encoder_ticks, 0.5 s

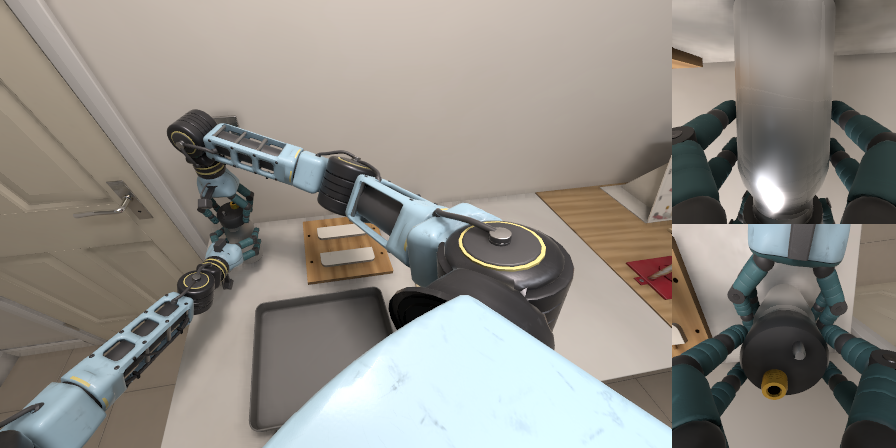R joints 69 22 -55 62 -121 102 164, 595 -189 185, 0 0 -100, 70 72 0, 60, tips 19 -37 131, 19 39 131, -19 40 131, -19 -39 131. L joints 61 0 -99 55 -32 -9 15, 593 -186 97, 58 -74 -35, 78 62 0, 71, tips 19 43 131, 19 -44 131, -19 -43 131, -19 43 131. Torso joints 806. Base. Head -47 49. Camera 106 -57 643, 45 -48 -76, -73 -68 0
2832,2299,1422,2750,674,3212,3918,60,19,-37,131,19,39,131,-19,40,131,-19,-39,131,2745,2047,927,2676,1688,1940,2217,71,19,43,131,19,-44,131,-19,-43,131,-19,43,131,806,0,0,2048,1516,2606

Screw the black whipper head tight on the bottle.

2861,2317,1364,2748,728,3187,3383,73,18,-44,131,19,46,131,-19,45,131,-19,-44,131,2741,2046,930,2673,1684,1941,2217,56,19,27,130,18,-19,128,-20,-18,128,-20,17,128,806,0,0,2048,1516,2606
